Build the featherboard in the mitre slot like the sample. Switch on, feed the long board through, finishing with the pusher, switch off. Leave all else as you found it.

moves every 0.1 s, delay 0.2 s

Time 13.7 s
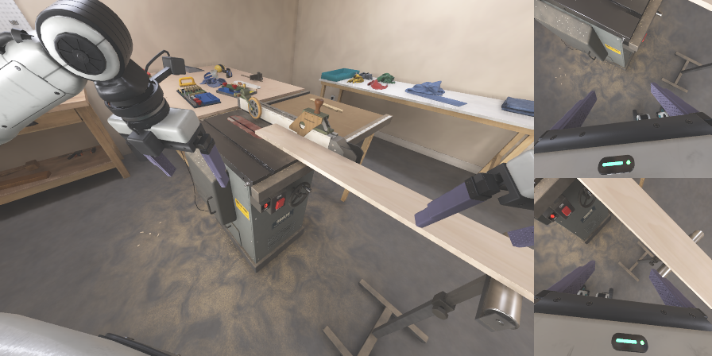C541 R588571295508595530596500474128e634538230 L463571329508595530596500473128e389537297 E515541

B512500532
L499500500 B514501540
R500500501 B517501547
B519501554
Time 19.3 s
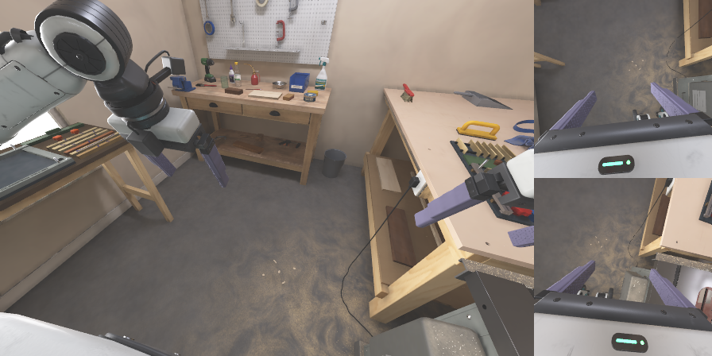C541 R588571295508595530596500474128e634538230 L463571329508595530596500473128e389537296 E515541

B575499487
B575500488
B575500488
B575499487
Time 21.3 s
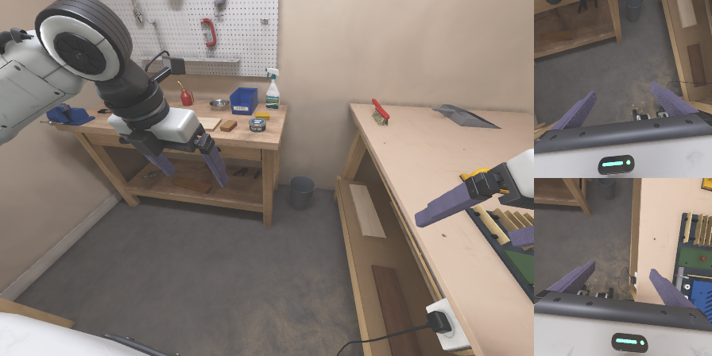C541 R588571295508595530596500474128e634538229 L463571329508595530596500473128e389537296 E515541

B538500493
B535500494
B531500495
B528500495
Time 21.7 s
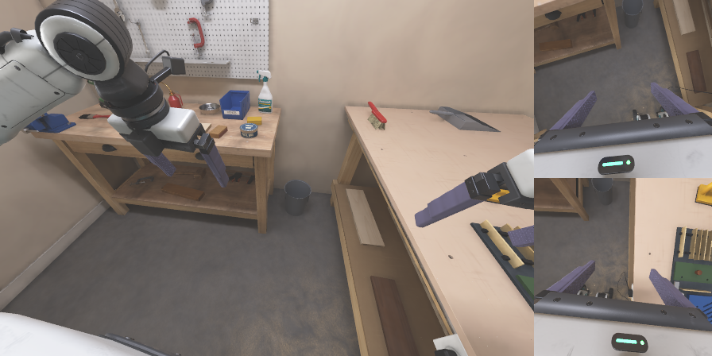C541 R588571295508595530596500474128e634538229 L463571329508595530596500473128e389537296 E515541

B524500496
B520500497
B516500497
B513500498
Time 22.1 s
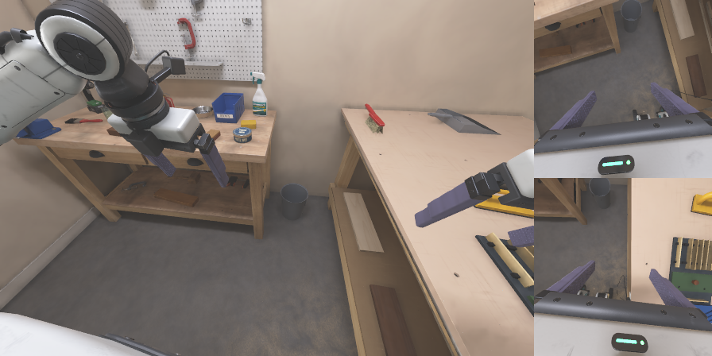C541 R588571295508595530596500474128e634538229 L463571329508595530596500473128e389537296 E515541

B509500499
B505500499
hold
hold
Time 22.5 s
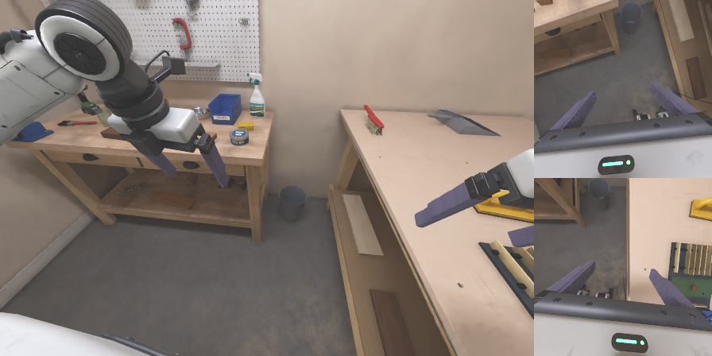C541 R588571295508595530596500474128e634538229 L463571329508595530596500473128e389537296 E515541

hold
hold
hold
B504500500
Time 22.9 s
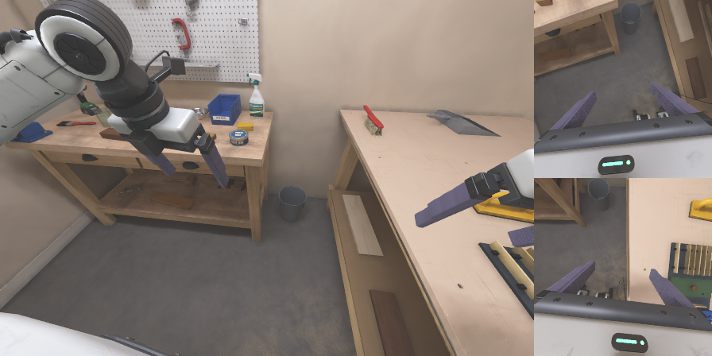C541 R588571295508595530596500474128e634538230 L463571329508595530596500473128e389538296 E515541

B512500501
B523500503
B533500504
B542500505
B550500506
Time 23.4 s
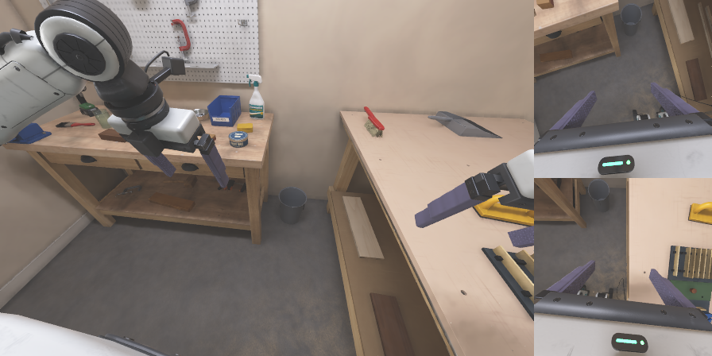C540 R588571295508595530596500474128e634538230 L463571329508595530596500473128e389538297 E515541

B557501507
B562501508
B565500508
B566500508
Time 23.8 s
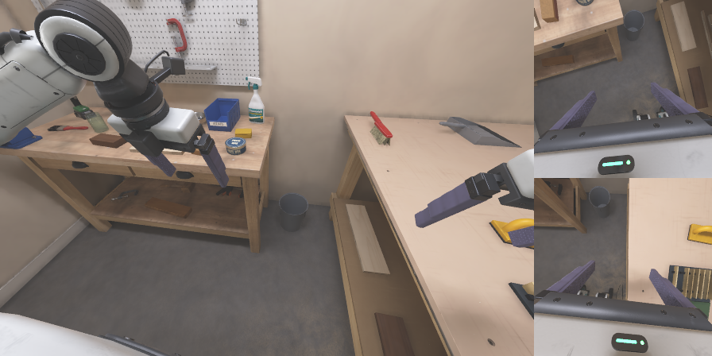C540 R588571295508595530596500474128e634538230 L463571329508595530596500473128e389538297 E515541

B566501508
B565501508
B562500507
B558500507
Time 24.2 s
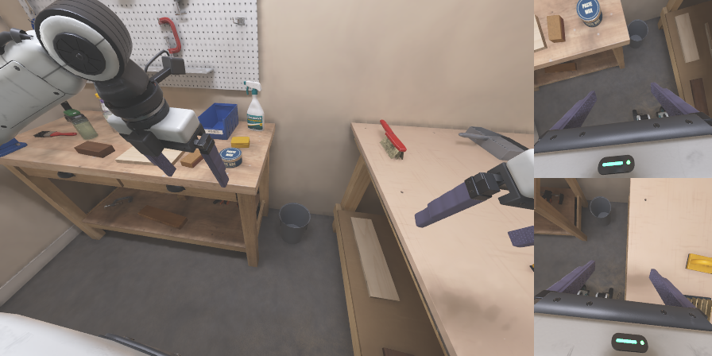C541 R588571295508595530596500474128e635538234 L462571329508595530596500473128e390538300 E515541

B552500506
B544500505
B535500504
B526501504
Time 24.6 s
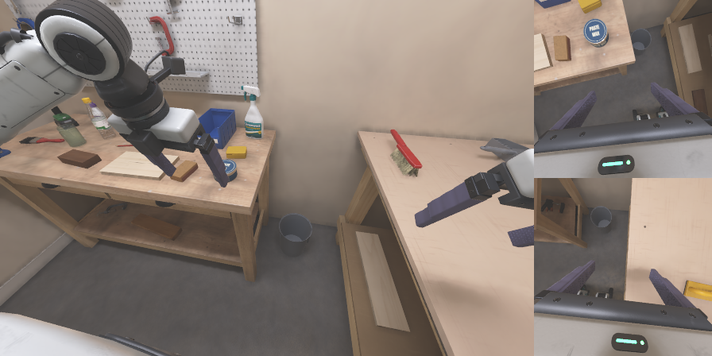C541 R588571295508595530596500474128e634538229 L462571329508595530596500473128e389537296 E515541

B517500502
hold
hold
hold
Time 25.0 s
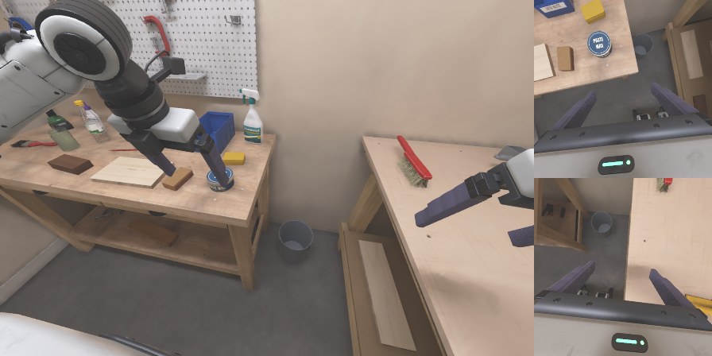C541 R588571295508595530596500474128e634538229 L463571329508595529596500473128e389537296 E515541

hold
hold
hold
hold
